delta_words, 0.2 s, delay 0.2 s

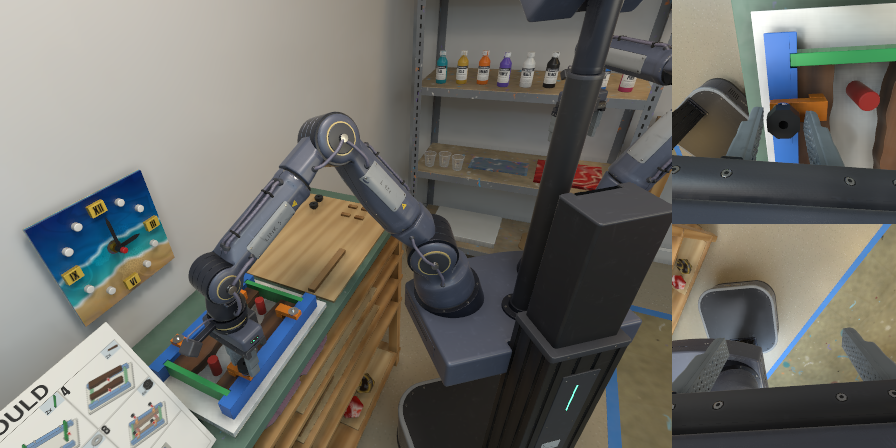R 629 455 1048, 0 100 0, 98 0 20, 110. L -225 639 479, 1 100 0, -82 1 58, 39. Base. Camera 1591, -4 56 83, 100 7 0

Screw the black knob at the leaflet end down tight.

R right 0 L near 1 ccw 50 B500500500
